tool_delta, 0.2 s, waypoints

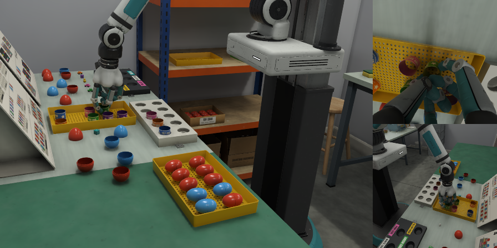R -256 493 1285, -11 99 5, 92 12 -38, 20, tips 0 29 98, 23 -7 147, 5 -12 115, -6 -11 115, -24 -6 148. Camera 527, 2 39 92, 100 -5 0

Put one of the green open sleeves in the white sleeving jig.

R502501475501500502502t500499502i484501493m487499487r513498488l514501494
